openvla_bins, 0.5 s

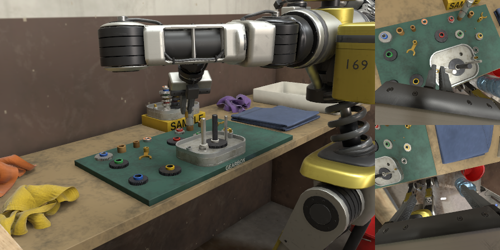R 365 -276 1212, 3 96 28, 72 -22 66, 110. L -3 -47 1033, -9 70 71, 97 -9 21, 9. Base. Camera 1228, -3 -96 -28

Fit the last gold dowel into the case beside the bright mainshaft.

128 128 128 128 128 128 255 133 184 140 128 137 131 0 128 128 128
